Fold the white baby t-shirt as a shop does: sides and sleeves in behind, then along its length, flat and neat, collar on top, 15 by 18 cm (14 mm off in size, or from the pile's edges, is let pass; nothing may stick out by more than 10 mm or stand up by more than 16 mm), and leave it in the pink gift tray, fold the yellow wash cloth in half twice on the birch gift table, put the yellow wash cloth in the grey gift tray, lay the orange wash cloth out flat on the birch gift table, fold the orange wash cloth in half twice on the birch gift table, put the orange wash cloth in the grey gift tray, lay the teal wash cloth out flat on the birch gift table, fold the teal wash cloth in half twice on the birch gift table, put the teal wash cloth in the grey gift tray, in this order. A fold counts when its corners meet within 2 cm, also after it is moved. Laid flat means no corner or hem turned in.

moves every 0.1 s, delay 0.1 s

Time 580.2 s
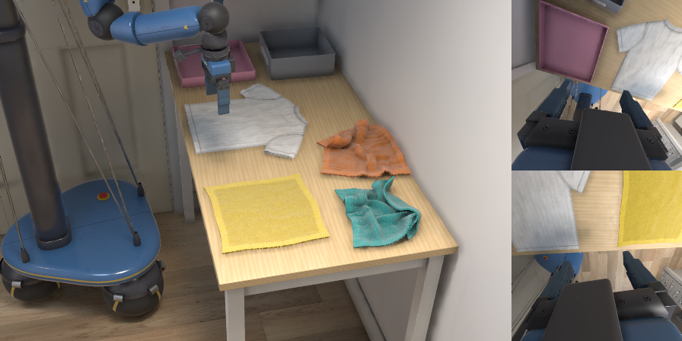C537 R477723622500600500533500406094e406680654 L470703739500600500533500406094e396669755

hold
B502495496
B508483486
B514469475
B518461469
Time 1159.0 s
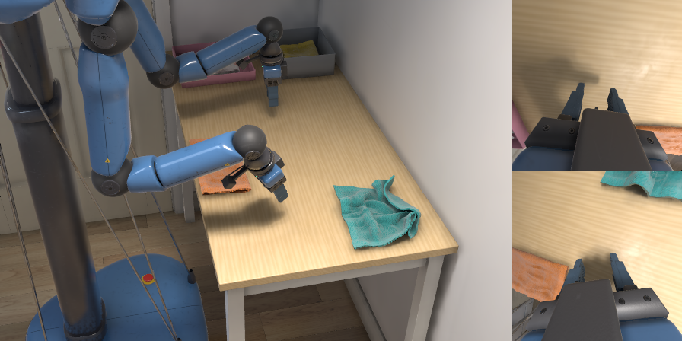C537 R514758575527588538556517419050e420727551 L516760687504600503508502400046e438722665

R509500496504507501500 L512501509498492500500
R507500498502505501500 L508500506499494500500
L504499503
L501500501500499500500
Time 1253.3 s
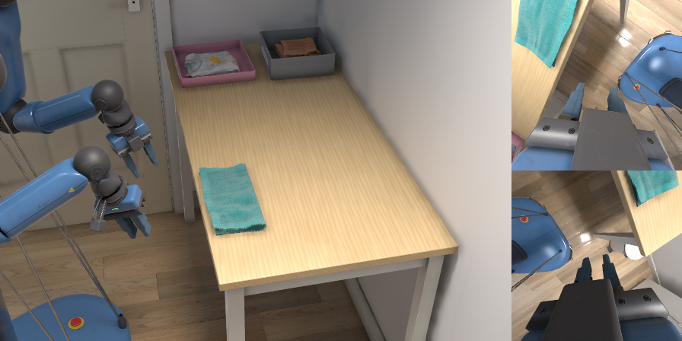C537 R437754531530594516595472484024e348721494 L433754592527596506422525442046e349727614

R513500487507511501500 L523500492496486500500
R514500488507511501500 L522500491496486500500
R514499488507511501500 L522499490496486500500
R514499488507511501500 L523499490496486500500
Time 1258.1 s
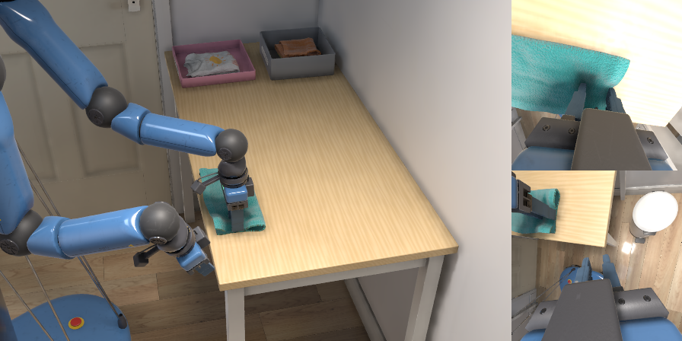C537 R472756509530587540548523415024e381727504 L488772561502600501519500402036e413705589

L499504501499500500497
hold
L499504501500500500497
hold
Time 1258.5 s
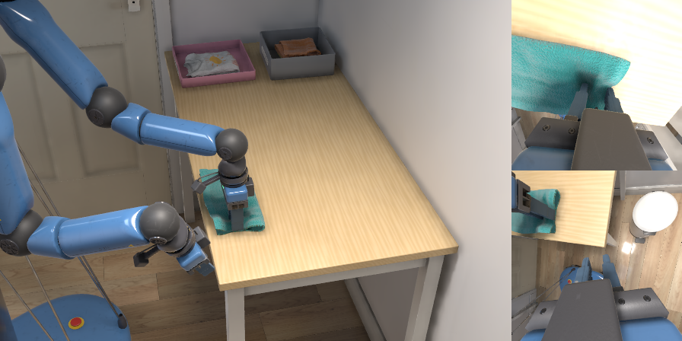C537 R472756508530587540548523415024e381727504 L488772560502600500519499402034e413705589

L499504500500500501497
hold
L499504501500500500497
hold
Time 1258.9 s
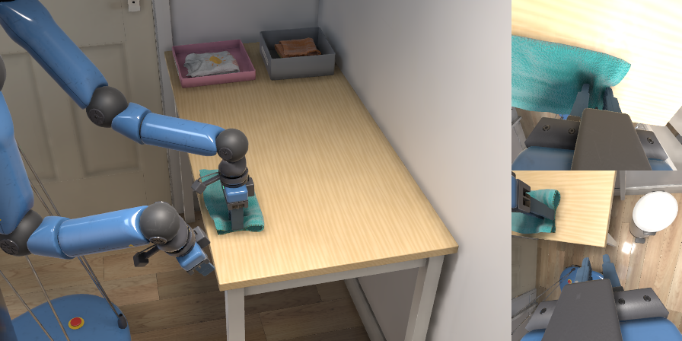C537 R472756509530587540548523415024e381727504 L488772561502600500520500402026e413705589

L499504500500500501497
hold
L499504501500500500497
hold
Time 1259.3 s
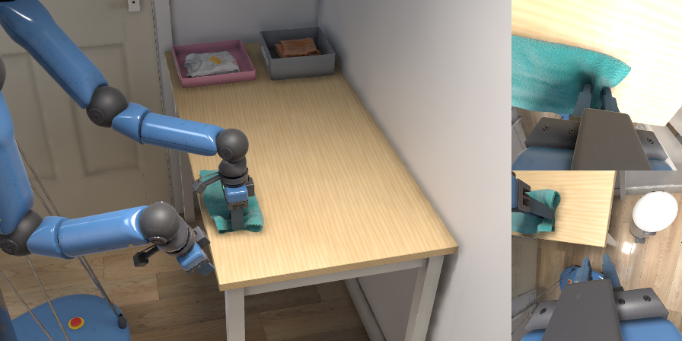C537 R472756509530587540548523415024e381727504 L488772560502600500520500402024e413705589

L499504501500500500497
hold
L499504500500500501497
hold
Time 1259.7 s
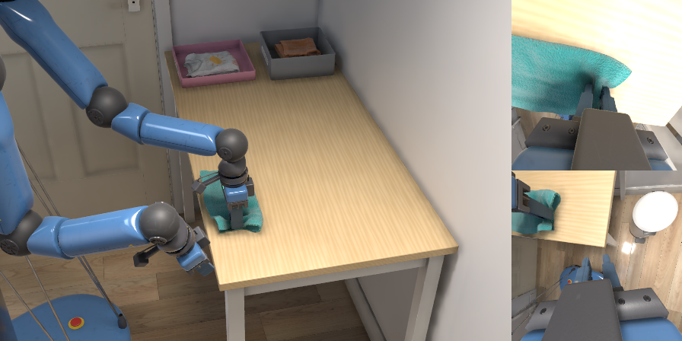C537 R472756508530587540548523415024e381727504 L488772561502600500520500402017e413705589

L499504500500500500497
hold
hold
L499504500500500501497
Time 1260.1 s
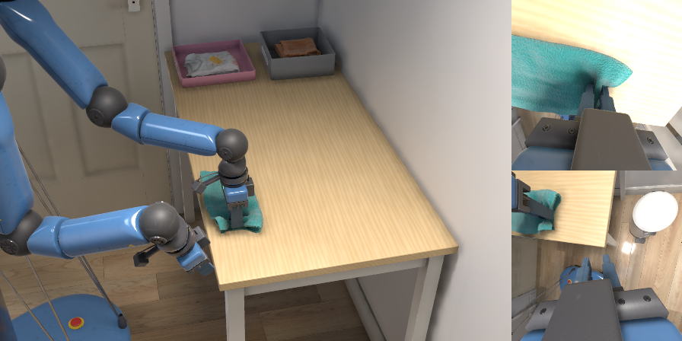C537 R472756509530587540548523415024e381727504 L488772561502600500520500402015e413705589

hold
L499504500500500500497
hold
L499504500500501500497
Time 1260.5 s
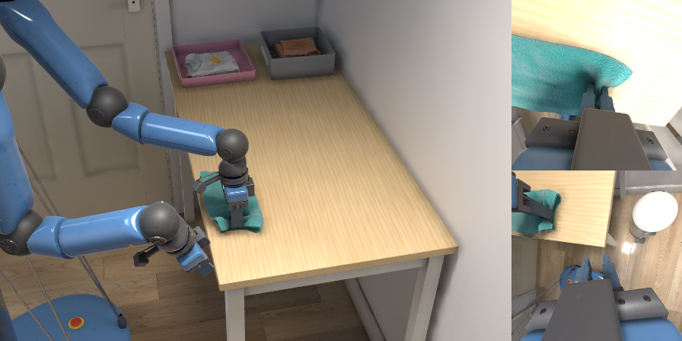C537 R472756509530587540548523415024e381727504 L488772561502600501520500402013e413705589

hold
L499504500500500501497
hold
hold
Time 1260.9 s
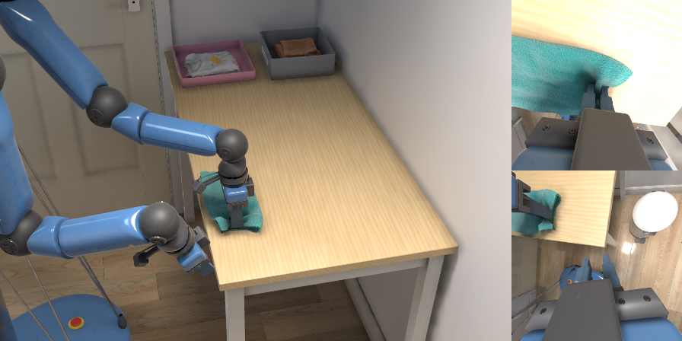C537 R472756509530587540548523415024e381727504 L488772561502600501519500402012e413705589

L498499503498500499500
L498494506497500498500
L498490508496500497500
R500499500 L498487509495500497497
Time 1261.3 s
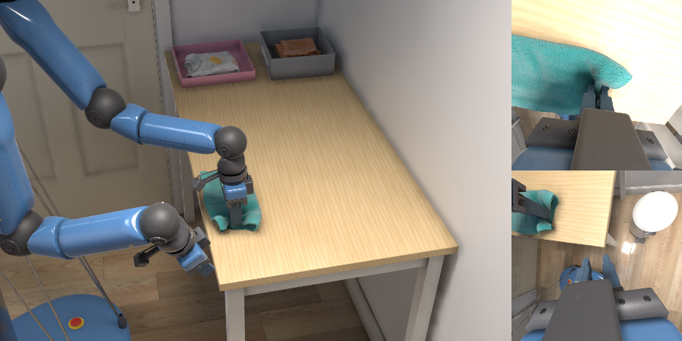C537 R473756508530587540548523415024e381727504 L488770562504600498519497402011e410708592

L497487510495500497500
L497486511495500496500
L497486512495500496500
L498486513495500497500
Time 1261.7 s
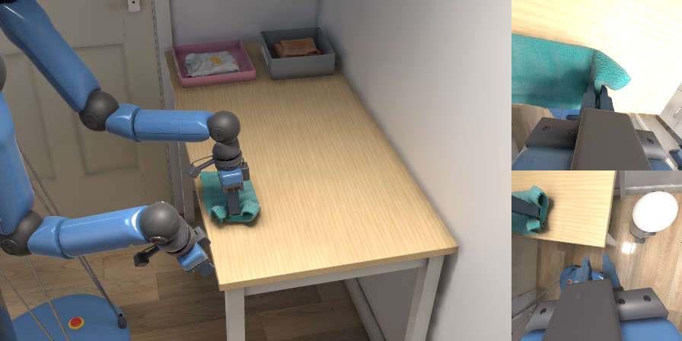C537 R473756508530587540548523415024e381727504 L487764567509599490519488403010e404713597

L497486514494500497500
L497486515494500496500
L496487516494500497500
L496487516493501497500
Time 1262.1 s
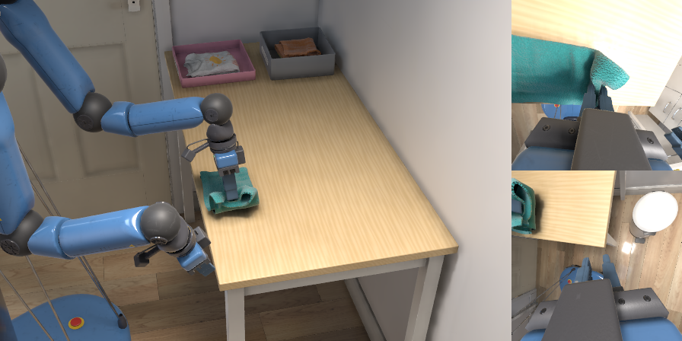C537 R473756508530587540548523415024e381727504 L486758573515597481518479404010e400716602

L497488517493501497500
L497491518493500498500
L497494518493500498500
L496497518493500498500
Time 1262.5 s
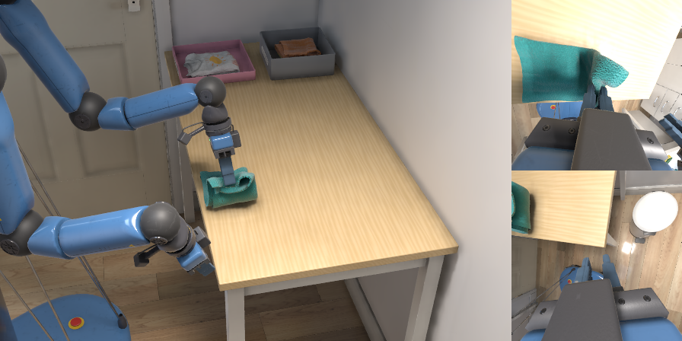C537 R473756508530587540548523415024e381727504 L484754580518594472517469406010e397718606

L496501518493501499500
L496505518493501500500
L496508517492501500500
L496509516492501500500
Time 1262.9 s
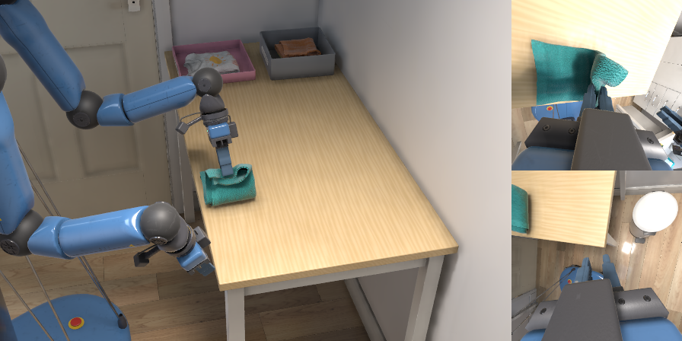C537 R473756508530587540548523415024e381727504 L483754588519591462515459410010e394720611

L497510516493500500500
L497511515493500500500
L496511514494501501500
L497512514494501501500
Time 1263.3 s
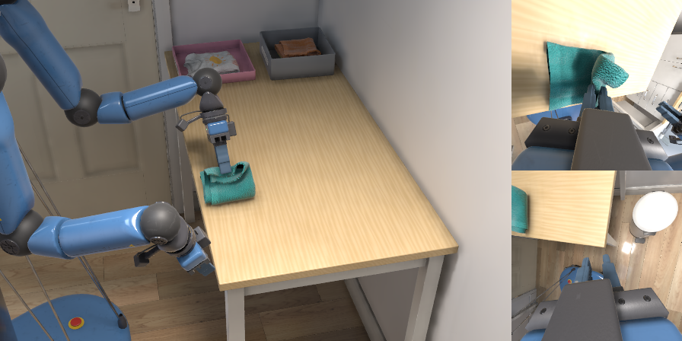C537 R473756508530587540548523415024e381727504 L481758595518586452515449415010e392720615

L498512513494501501500
L498511511494501501500
L498510509494501501500
L498510509495501501500
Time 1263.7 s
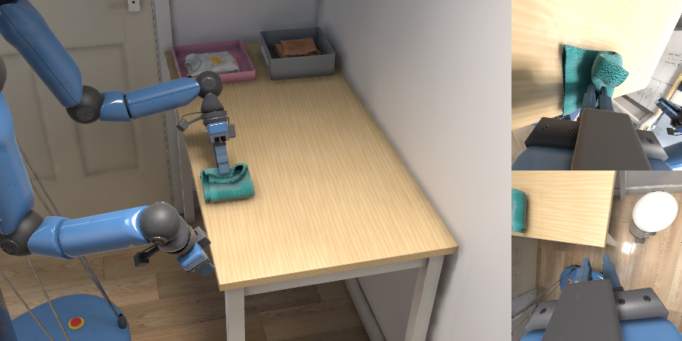C537 R473756508530587540548523415024e381727504 L480764600516581444514442420010e392720618

L498509508496500501500
L498508506496500501500
L499505504
hold
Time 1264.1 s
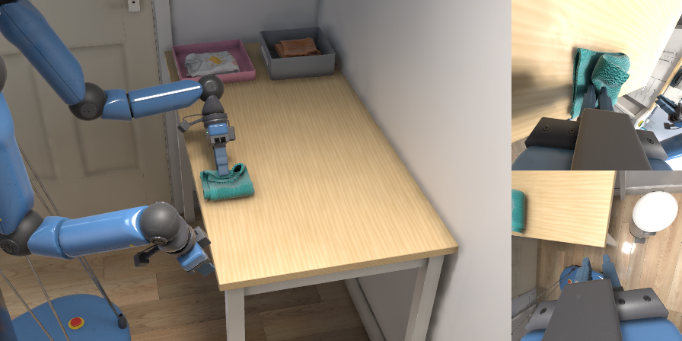C537 R473756508530587540548523415024e381727504 L479768604514577438515436424010e394719620

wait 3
L499500500500500500518
hold
hold
L500501500
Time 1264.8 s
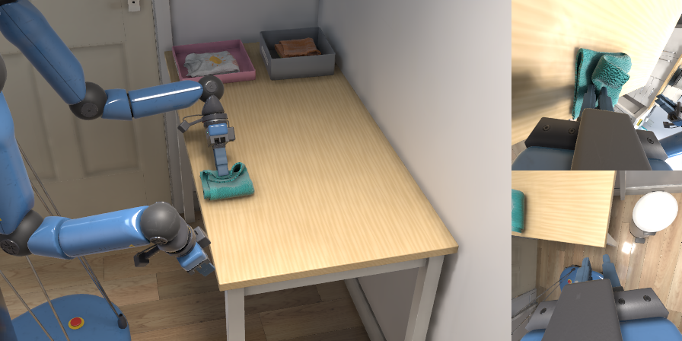C537 R473756508530587540548523415024e381727504 L479768604514576437515436425010e394719620

hold
L500500500
hold
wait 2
L500498502
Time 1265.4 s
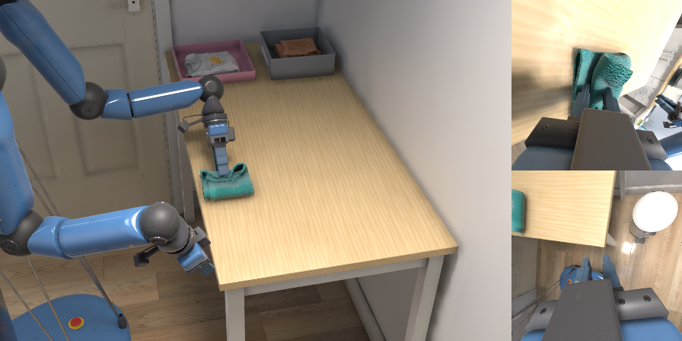C537 R473756508530587540548523415024e381727504 L479768604514576437515436425028e394719620

L499495504
L498492508501500500500
L498491512503500500500
L497489516504500501500
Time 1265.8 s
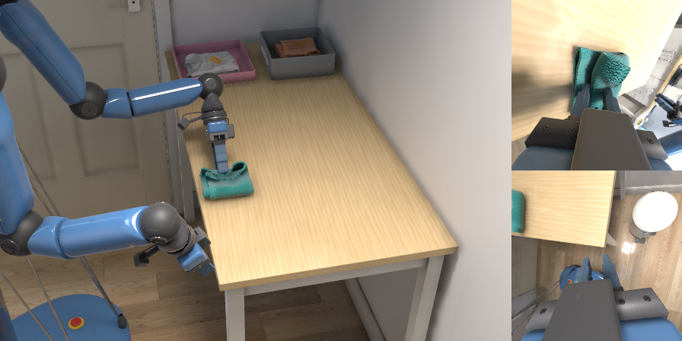C537 R473756508530587540548523415024e381727504 L479766607514577438515437424028e394719621

L496487517505500501500
L497486514506500501500
L498485510507500502500
L499483506507500502500
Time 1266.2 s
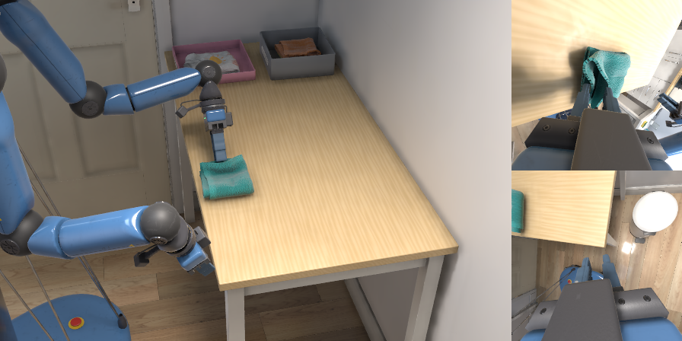C537 R473756508530587540548523415024e381727504 L478760613513582445516443419028e394719622

L500483502507501501500
L500486501506501501500
L500490500505500501500
L500495500
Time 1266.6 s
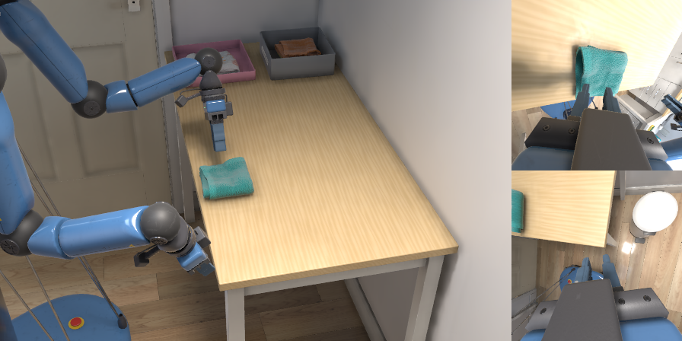C537 R473756508530587540548523415024e381727504 L477754614511587452516451414028e395718621

hold
hold
hold
L500501498502500500500
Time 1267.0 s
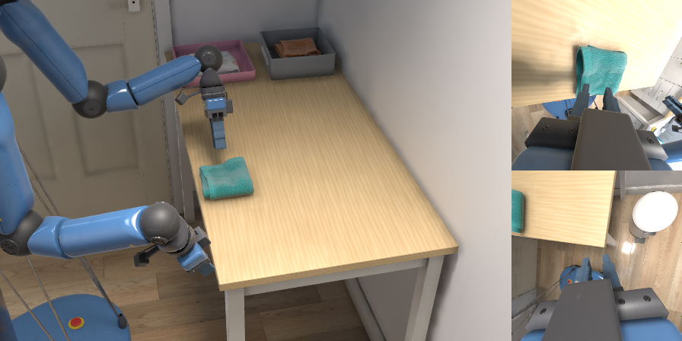C537 R473756508530587540548523415024e381727504 L477753614511588454517453413028e395718621

L501503497505500500500
L502505496509500500500
L503507495511499500500
L504508493513499500500
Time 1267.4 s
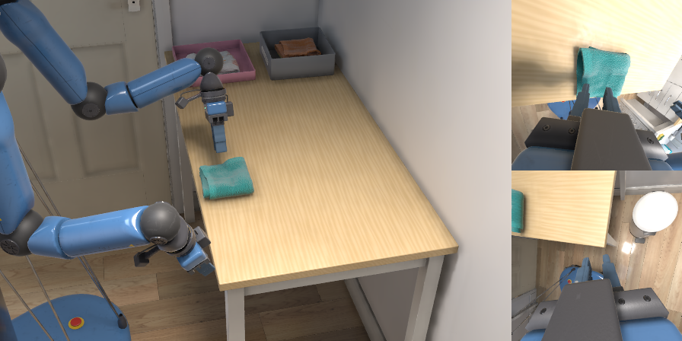C537 R473756508530587540548523415024e381727504 L478755613511593465517464408028e395719618

L504510493514499500500
L503511493515499500500
L502511493515499500500
L502511492515499500500
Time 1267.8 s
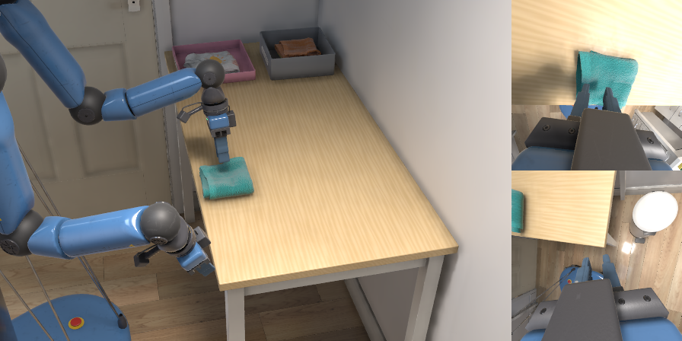C537 R473756508530587540548523415024e381727504 L480759610512598484518482403028e395719614

L502512492514499500500
L501513493509499500500
L501513494505500500500
L501512494
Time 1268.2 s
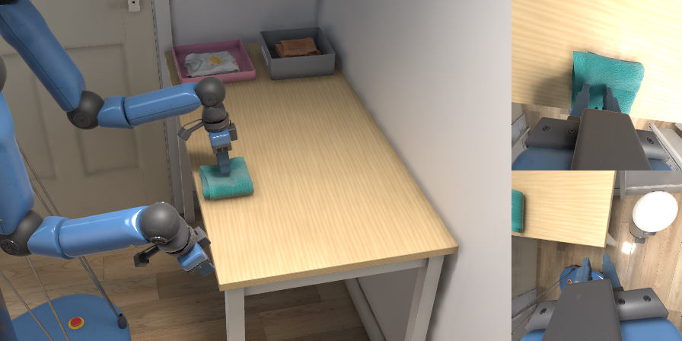C537 R473756508530587540548523415024e381727504 L480765607512599501520499402028e395719610

L501511493
L501508494
L501505496
L500502498
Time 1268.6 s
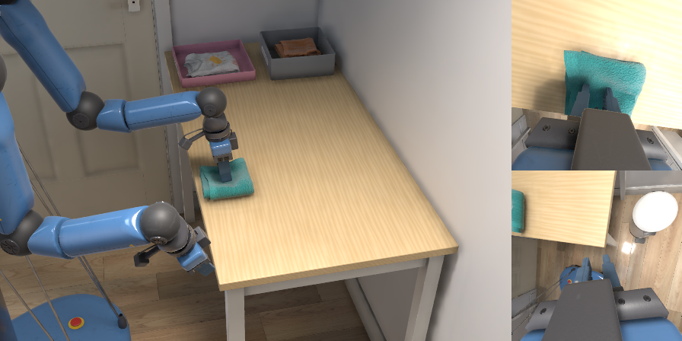C537 R473756508530587540548523415024e381727504 L481769604512599502519500402028e395719608

L500501499
hold
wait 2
L498501500
L496501499500500499500
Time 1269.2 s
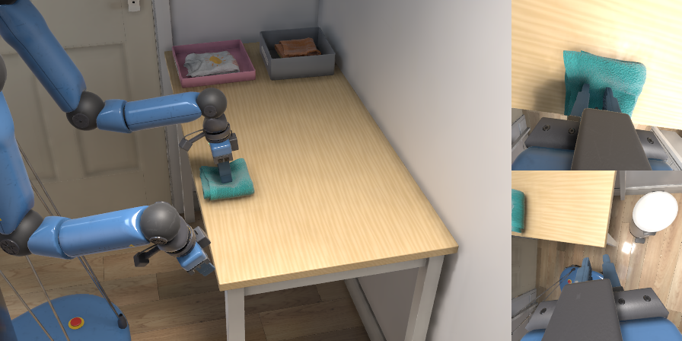C537 R473756508530587540548523415024e381727504 L481769604512599502519500402028e395719608

L493500498
L492500498
L490501498
L489501498500500499500
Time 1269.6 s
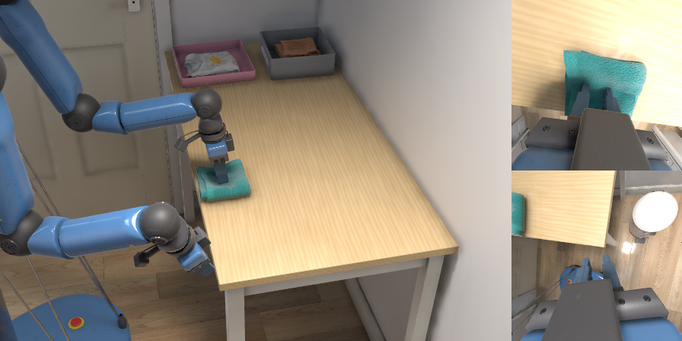C537 R473756508530587540548523415024e381727504 L478769603513599502519500402028e392720608

L489500498
L489500498
L489501498500500499500
L489501498
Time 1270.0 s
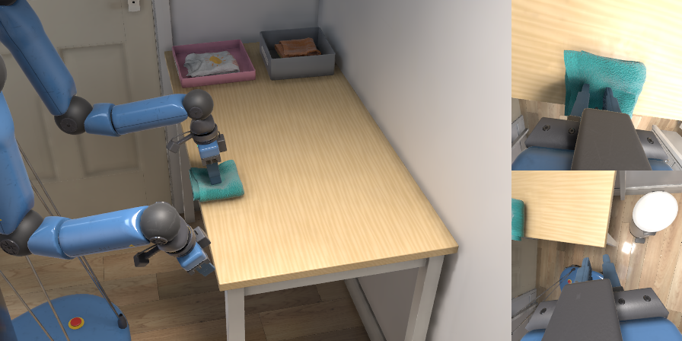C537 R473756508530587540548523415024e381727504 L473769602514599502519500402028e387722608

L490500498
L491500498
L493501499501500500500
L495501499
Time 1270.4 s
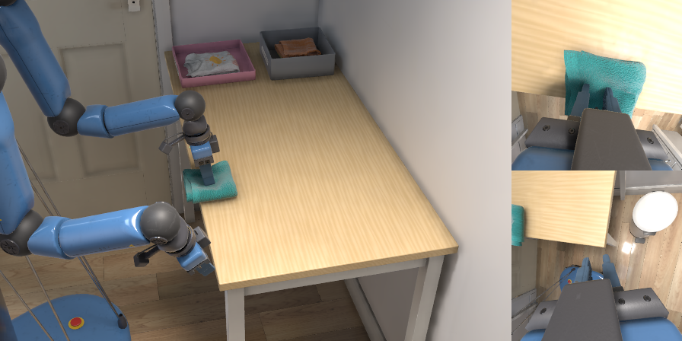C537 R473756508530587540548523415024e381727504 L469769602515599503519500402028e382724608

hold
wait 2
L499500500
L498500500
L497501500
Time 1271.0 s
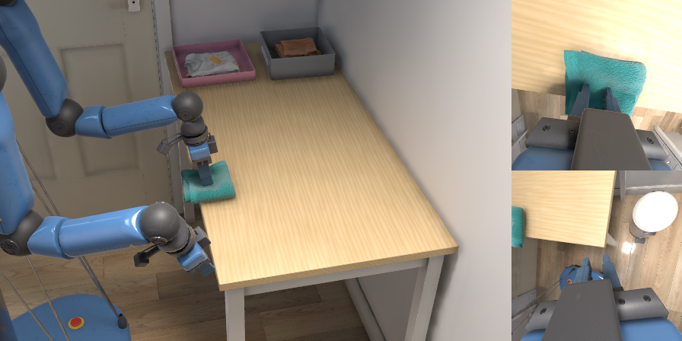C537 R473756508530587540548523415024e381727504 L468769601515599503519500402028e381724608

L497500499
L498498499500500499500
L499495500500500498500
L500491500500500498500
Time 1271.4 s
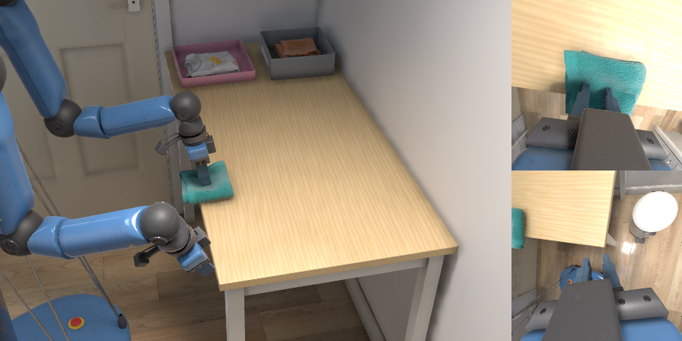C537 R473756508530587540548523415024e381727504 L467769601516599503519500402028e379724608

L500488500500500497500
L499487500501500497500
L499488501501500497500
L500490501
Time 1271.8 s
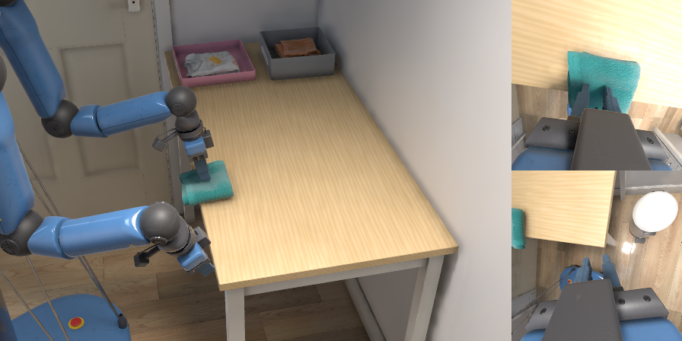C537 R473756508530587540548523415024e381727504 L467764601520598504519500402028e378725608

L500492500500499498500
hold
hold
hold
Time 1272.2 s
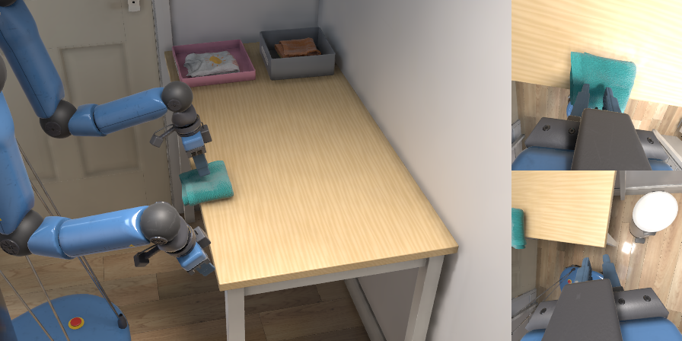C537 R473756508530587540548523415024e381727504 L467761601522597504520500402028e377725608

L498498500501502499540
L497497500503505498540
L495497500504507498540
L494496499504508497540
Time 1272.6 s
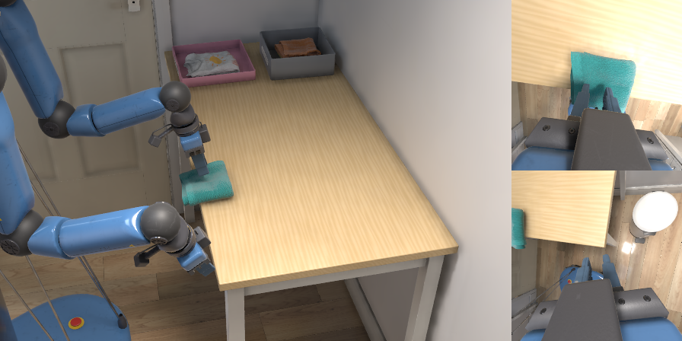C537 R473756508530587540548523415024e381727504 L466761601524597505516502401028e376725608

L492495499505510496539
L492495499506512495500
L492496499506512495500
L492497499506511495500
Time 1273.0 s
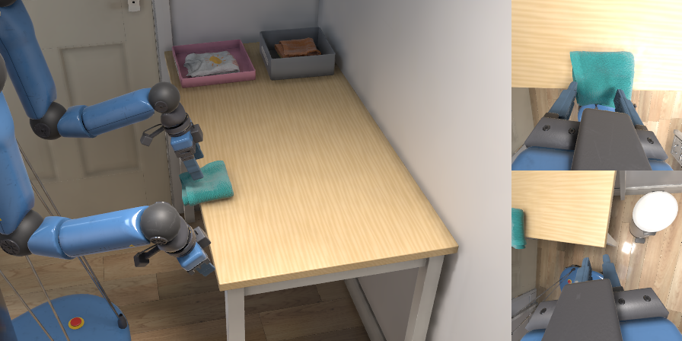C537 R473756508530587540548523415024e381727504 L463758601532594509499510400074e368727609

L492497499506511495500
L492497500507512495500
L492498499506512495500
L492498499506511495500
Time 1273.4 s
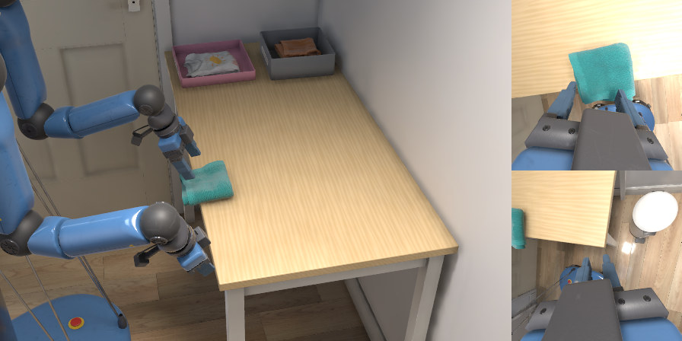C537 R473756508530587540548523415024e381727504 L459757601541591511483520404074e360727610

L493498500506511495500
L493499499506512495500
L492500499506512495500
L492500499507511495500
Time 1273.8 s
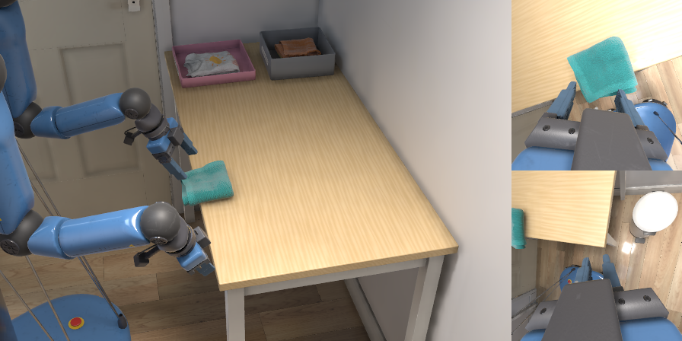C537 R473756508530587540548523415024e381727504 L456757600550586511468530410074e351727612

L493500499507510495500
L493500499508509495500
L492500500509509494500
L492501499510508494500
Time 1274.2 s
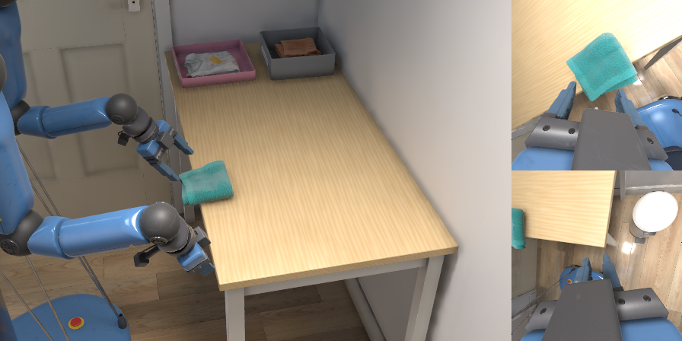C537 R473756508530587540548523415024e381727504 L453757600557581513459541419074e345726615

L492503499510508494500
L492503499510508494500
L491504500510507494500
L491504499509507494500
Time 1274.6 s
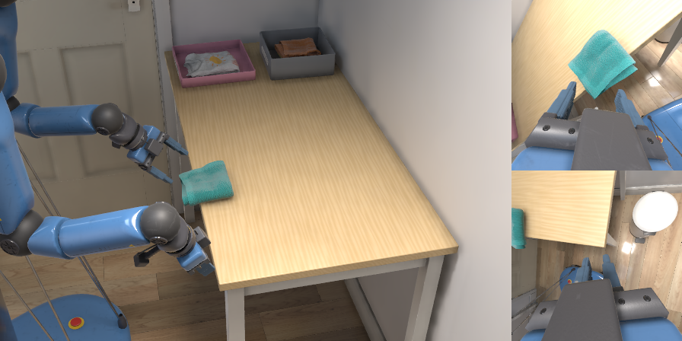C537 R473756508530587540548523415024e381727504 L450758600566573517454557432074e337724619

L492505499509508494500
L492505499510508493500
L493506500510507493500
L494507500510508494500
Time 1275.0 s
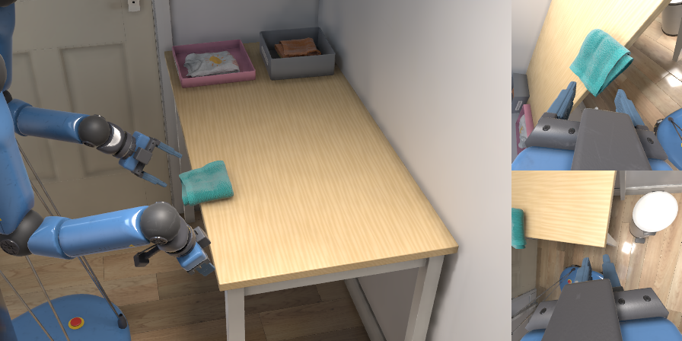C537 R473756508530587540548523415024e381727504 L446760599575564519453570447074e331722624

L495506499510508494500
L495507500510507494500
L497508500510507494500
L498508500510507494500
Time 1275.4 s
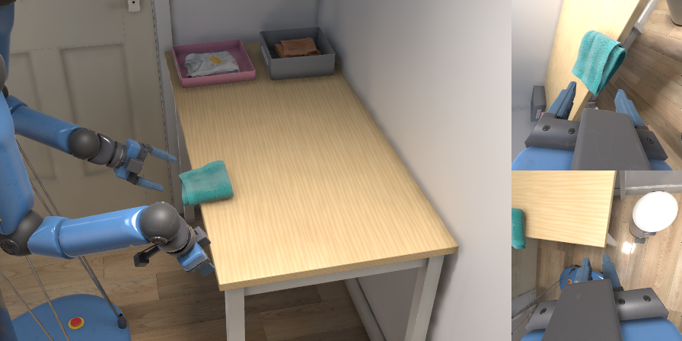C537 R473756508530587540548523415024e381727504 L444763599583553519455582464074e328720629

L500510500510506494500
L503512501510505493500
L505514501510504493500
L506514501509503494500
